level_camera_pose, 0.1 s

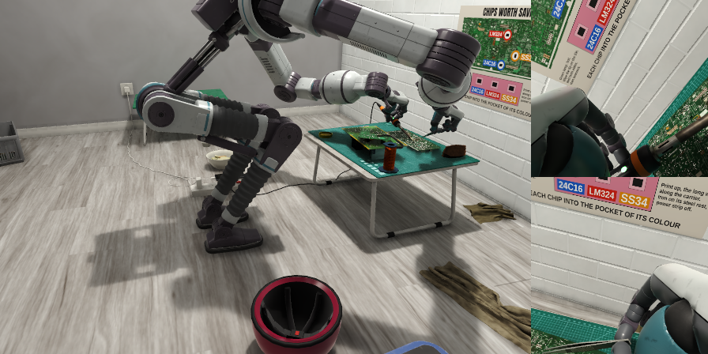R 682 480 1523, -5 93 37, 98 -3 21, 0, tips 26 48 133, 28 65 135, 9 56 79. L 559 473 1758, 3 84 53, -92 24 -32, 17, tips 22 -39 154, 32 -76 153, 5 -76 151. Base. Camera 843, -1 39 92, 100 2 0
R670620631495593537598497521000t500500500i500500500m500500500 L640618690503584553408524468017t500500500i500500500m500500500 B500500500

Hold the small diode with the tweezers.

R670620631495593537598497521001t502508497i501493497 L639618689503584554408524468002t500482495i499508497m500506497
